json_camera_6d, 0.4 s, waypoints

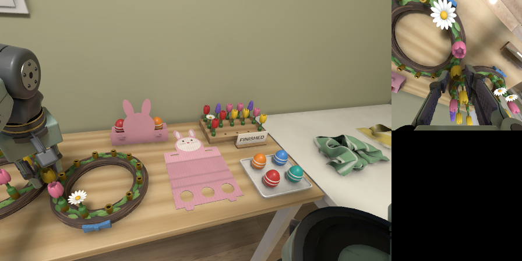R -326 86 430, -27 68 68, -64 40 -66, 33. Camera 455, 8 -81 -58
{"arm": {"position": [-0.326, 0.086, 0.430], "rotation": [0.719, 0.617, -0.321, -0.639, 0.403, -0.655], "gripper": 0.033}}

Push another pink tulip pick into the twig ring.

{"arm": {"position": [-0.287, 0.016, 0.408], "rotation": [0.718, 0.617, -0.322, -0.639, 0.403, -0.655], "gripper": 0.036}}
